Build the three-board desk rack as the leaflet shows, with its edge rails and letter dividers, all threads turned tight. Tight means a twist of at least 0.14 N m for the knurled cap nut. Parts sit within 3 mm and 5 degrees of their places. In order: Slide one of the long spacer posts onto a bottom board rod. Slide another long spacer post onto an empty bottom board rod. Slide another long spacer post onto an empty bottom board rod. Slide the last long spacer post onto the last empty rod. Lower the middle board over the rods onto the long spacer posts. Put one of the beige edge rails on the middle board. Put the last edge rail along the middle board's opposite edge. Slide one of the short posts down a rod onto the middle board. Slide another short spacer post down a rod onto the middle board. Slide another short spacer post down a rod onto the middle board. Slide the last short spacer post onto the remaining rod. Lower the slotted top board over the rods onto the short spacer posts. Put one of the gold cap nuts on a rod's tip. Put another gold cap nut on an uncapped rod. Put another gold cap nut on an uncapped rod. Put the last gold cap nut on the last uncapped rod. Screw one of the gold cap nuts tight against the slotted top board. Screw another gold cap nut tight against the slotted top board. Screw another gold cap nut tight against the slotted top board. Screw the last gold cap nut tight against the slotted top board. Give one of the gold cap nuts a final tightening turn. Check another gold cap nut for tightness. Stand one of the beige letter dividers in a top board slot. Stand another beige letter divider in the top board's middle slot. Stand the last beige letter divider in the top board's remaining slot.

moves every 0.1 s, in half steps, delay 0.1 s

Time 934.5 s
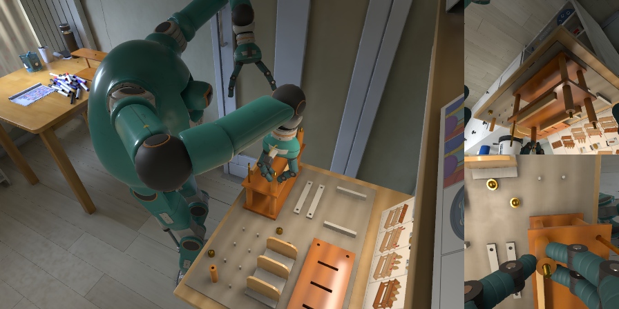C542 R521641387493600503413493549010t500487645i512512646m488515646e466581337 L511624472509587451599498515126t500575645i512426647m488426647e495566574

Rt500496500i500504500m500504500
Rt500492500i500509500m500508500
Ri500507500m500506500
Rm500503500
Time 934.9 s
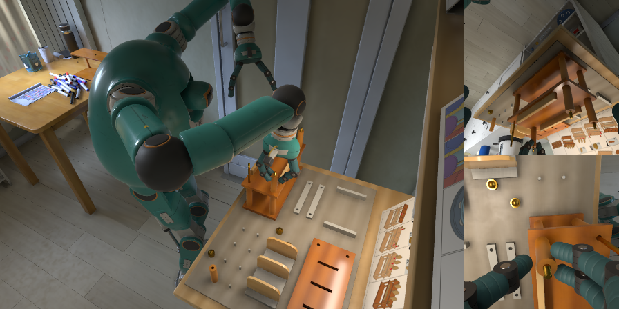C542 R521641387493600503413493549023t500480645i512519646m488521646e466581337 L511624472509587451599498515126t500575645i512426647m488426647e495566574

hold
R500494500
R500470500
R499444498
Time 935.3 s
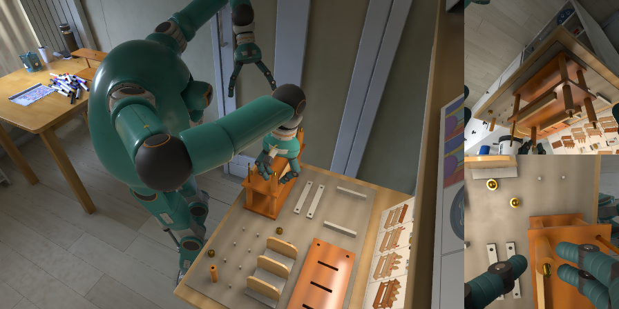C542 R521639387493600503413493549026t500478645i512521646m488522646e466580337 L511624472509587451599498515126t500575645i512426647m488426647e495566574

R493442494
R485456484
R462478457500500500500
R439498429499500498500
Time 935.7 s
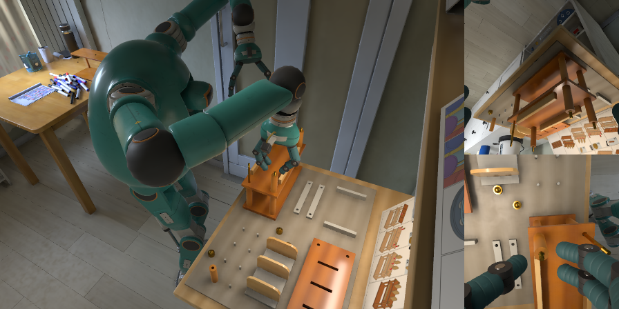C542 R517629382494600503413493549026t500478645i512521646m488522646e460577336 L511624472509587451599498515126t500575645i512426647m488426647e495566574

R425524417
R423544418
R428558418
R430562418499498498500
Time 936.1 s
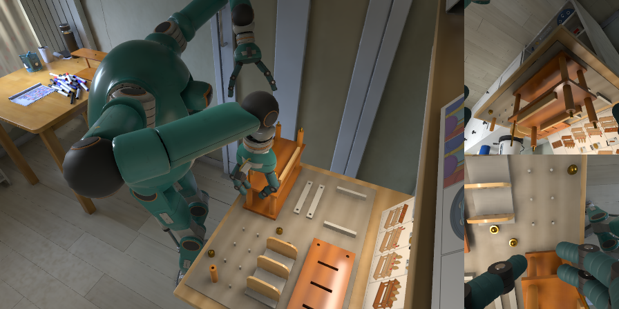C542 R501638364494600503413494549026t500478645i512521646m488522646e436575331 L511624472509587451599498515126t500575645i512426647m488426647e495566574

R428564418
R426564419
R429562420e427490515
R435560424
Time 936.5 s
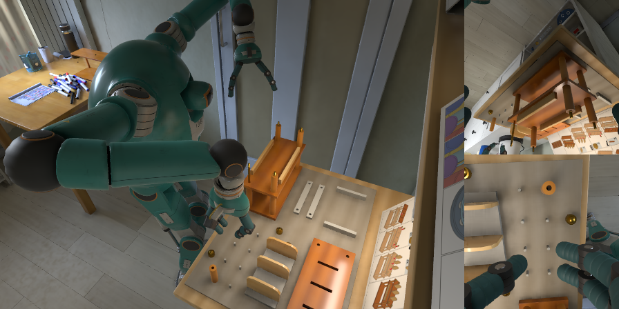C542 R486651347495600503412494548026t500478645i512521646m488522646e418572333 L511624472509587451599498515126t500575645i512426647m488426647e495566574

R451556444497500499500
R468546467
R486528486
hold
